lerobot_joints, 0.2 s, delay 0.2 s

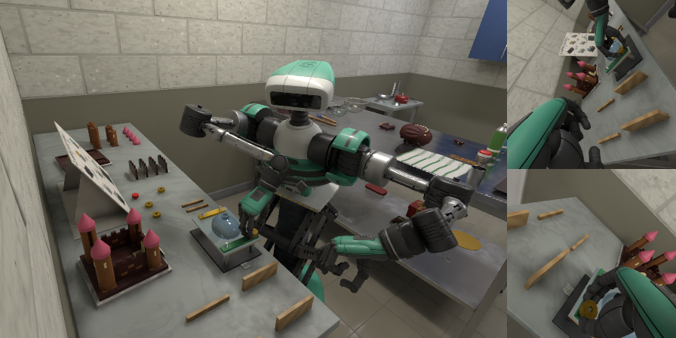R joints 116 10 -99 117 67 -93 114, 400 76 89, 1 -1 -100, 99 -12 1, 24, tips 15 28 125, 24 65 126, 7 67 127, -10 40 66, -21 39 60. L joints 103 82 -80 88 133 -74 -88, 519 366 187, 39 -13 -91, -4 99 -16, 16, tips 17 -26 107, 17 -69 108, 6 -44 74, -10 -40 66, -21 -39 60. Torso joints 207. Base. Camera 987 483 658, -72 -53 -45, -61 79 7
{"right_j1.pos": 115.9, "right_j2.pos": 10.0, "right_j3.pos": -99.2, "right_j4.pos": 116.5, "right_j5.pos": 67.1, "right_j6.pos": -92.8, "right_j7.pos": 113.8, "right_grip.pos": 24, "right_thumb_x.pos": 14.9, "right_thumb_y.pos": 27.7, "right_thumb_z.pos": 125.2, "right_index_x.pos": 24.2, "right_index_y.pos": 65.1, "right_index_z.pos": 126.1, "right_middle_x.pos": 6.5, "right_middle_y.pos": 67.2, "right_middle_z.pos": 127.4, "right_ring_x.pos": -10.0, "right_ring_y.pos": 40.3, "right_ring_z.pos": 65.8, "right_little_x.pos": -21.1, "right_little_y.pos": 38.9, "right_little_z.pos": 59.6, "left_j1.pos": 102.6, "left_j2.pos": 81.6, "left_j3.pos": -79.9, "left_j4.pos": 88.5, "left_j5.pos": 132.8, "left_j6.pos": -74.2, "left_j7.pos": -87.7, "left_grip.pos": 16, "left_thumb_x.pos": 17.0, "left_thumb_y.pos": -25.6, "left_thumb_z.pos": 106.6, "left_index_x.pos": 17.0, "left_index_y.pos": -68.7, "left_index_z.pos": 108.0, "left_middle_x.pos": 6.4, "left_middle_y.pos": -43.7, "left_middle_z.pos": 74.3, "left_ring_x.pos": -10.0, "left_ring_y.pos": -39.9, "left_ring_z.pos": 65.8, "left_little_x.pos": -21.1, "left_little_y.pos": -38.8, "left_little_z.pos": 59.7, "t1.pos": 206.9, "forward.pos": 0.0, "left.pos": 0.0, "turn_left.pos": 0.0}

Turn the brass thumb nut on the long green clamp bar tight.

{"right_j1.pos": 115.7, "right_j2.pos": 9.2, "right_j3.pos": -99.0, "right_j4.pos": 116.0, "right_j5.pos": 67.8, "right_j6.pos": -94.3, "right_j7.pos": 115.8, "right_grip.pos": 6, "right_thumb_x.pos": 20.2, "right_thumb_y.pos": 68.5, "right_thumb_z.pos": 104.5, "right_index_x.pos": 21.0, "right_index_y.pos": 46.7, "right_index_z.pos": 117.5, "right_middle_x.pos": 5.3, "right_middle_y.pos": 44.9, "right_middle_z.pos": 114.3, "right_ring_x.pos": -10.0, "right_ring_y.pos": 40.3, "right_ring_z.pos": 61.2, "right_little_x.pos": -20.2, "right_little_y.pos": 38.9, "right_little_z.pos": 56.2, "left_j1.pos": 102.6, "left_j2.pos": 81.6, "left_j3.pos": -79.9, "left_j4.pos": 88.6, "left_j5.pos": 132.8, "left_j6.pos": -74.1, "left_j7.pos": -87.6, "left_grip.pos": 16, "left_thumb_x.pos": 16.9, "left_thumb_y.pos": -24.8, "left_thumb_z.pos": 106.7, "left_index_x.pos": 16.7, "left_index_y.pos": -68.7, "left_index_z.pos": 107.9, "left_middle_x.pos": 6.4, "left_middle_y.pos": -43.8, "left_middle_z.pos": 74.4, "left_ring_x.pos": -10.1, "left_ring_y.pos": -39.6, "left_ring_z.pos": 65.5, "left_little_x.pos": -21.4, "left_little_y.pos": -39.2, "left_little_z.pos": 59.1, "t1.pos": 206.9, "forward.pos": 0.0, "left.pos": 0.1, "turn_left.pos": 0.0}
